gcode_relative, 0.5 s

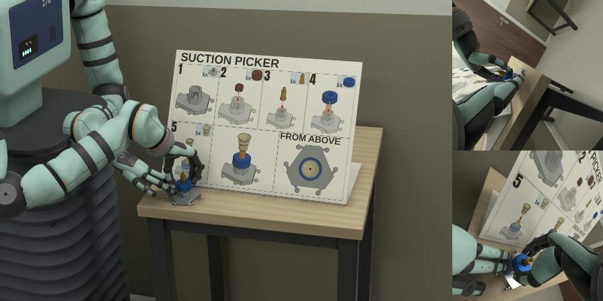R 407 -4 41, 1 0 -100, 57 82 1, 32, tips 12 17 104, 20 61 105, 6 61 106. L 305 6 -15, 10 24 -97, -99 -2 -11, 25, tips 47 -87 63, 23 -121 81, 4 -129 85. Base. Camera 1040 -1273 827, -34 82 -45, 93 36 -5

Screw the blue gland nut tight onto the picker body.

T1 G91 G1 X0.4 Y0.0 Z-0.9 A0.0 B0.3 C56.9 S39.9
T1 M100 (thumb) 0.0 -3.4 -0.2
T1 M100 (index) 0.0 1.5 0.2
T1 M100 (middle) 0.1 3.3 0.1
T2 G91 G1 X0.0 Y0.0 Z0.0 A0.0 B0.0 C0.0 S10.3
